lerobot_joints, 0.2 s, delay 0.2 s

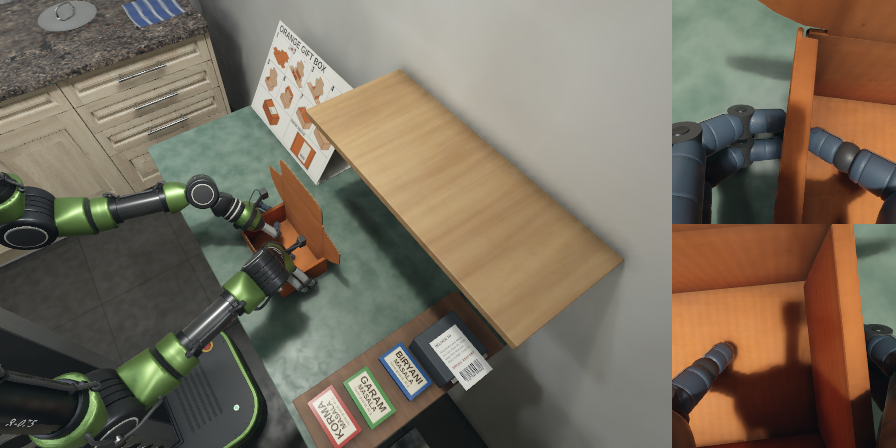R joints -15 -5 95 34 -62 86, 513 -75 23, 44 -6 -90, 0 -100 7, 79, tips 0 -48 146, 12 48 147, -12 48 147. L joints -12 -8 93 38 -47 74, 535 103 15, 61 8 -79, 7 -100 -5, 12, tips 0 23 129, 12 -6 131, -12 -6 132. Torso joints 789. Base. Camera 349 -474 925, 30 44 -85, 83 -55 1
{"right_j1.pos": -14.9, "right_j2.pos": -5.1, "right_j3.pos": 95.5, "right_j4.pos": 33.7, "right_j5.pos": -61.7, "right_j6.pos": 86.1, "right_grip.pos": 63, "right_thumb_x.pos": 0.0, "right_thumb_y.pos": -48.4, "right_thumb_z.pos": 145.6, "right_index_x.pos": 11.5, "right_index_y.pos": 47.5, "right_index_z.pos": 146.7, "right_middle_x.pos": -11.5, "right_middle_y.pos": 48.4, "right_middle_z.pos": 146.9, "left_j1.pos": -12.0, "left_j2.pos": -8.4, "left_j3.pos": 93.0, "left_j4.pos": 38.4, "left_j5.pos": -47.1, "left_j6.pos": 73.8, "left_grip.pos": 9, "left_thumb_x.pos": 0.0, "left_thumb_y.pos": 22.7, "left_thumb_z.pos": 128.6, "left_index_x.pos": 11.5, "left_index_y.pos": -6.1, "left_index_z.pos": 131.4, "left_middle_x.pos": -11.5, "left_middle_y.pos": -6.1, "left_middle_z.pos": 131.9, "t1.pos": 788.5, "forward.pos": 0.0, "left.pos": 0.0, "turn_left.pos": 0.0}

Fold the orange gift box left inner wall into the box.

{"right_j1.pos": -15.6, "right_j2.pos": -4.7, "right_j3.pos": 93.9, "right_j4.pos": 32.0, "right_j5.pos": -61.3, "right_j6.pos": 86.8, "right_grip.pos": 65, "right_thumb_x.pos": 0.0, "right_thumb_y.pos": -52.0, "right_thumb_z.pos": 145.8, "right_index_x.pos": 11.5, "right_index_y.pos": 47.3, "right_index_z.pos": 146.3, "right_middle_x.pos": -11.5, "right_middle_y.pos": 47.2, "right_middle_z.pos": 145.8, "left_j1.pos": -12.5, "left_j2.pos": -9.3, "left_j3.pos": 92.9, "left_j4.pos": 40.6, "left_j5.pos": -43.9, "left_j6.pos": 70.2, "left_grip.pos": 7, "left_thumb_x.pos": 0.0, "left_thumb_y.pos": 22.3, "left_thumb_z.pos": 128.7, "left_index_x.pos": 11.5, "left_index_y.pos": -2.7, "left_index_z.pos": 129.6, "left_middle_x.pos": -11.5, "left_middle_y.pos": -2.5, "left_middle_z.pos": 129.8, "t1.pos": 787.8, "forward.pos": -0.1, "left.pos": 0.0, "turn_left.pos": 0.0}
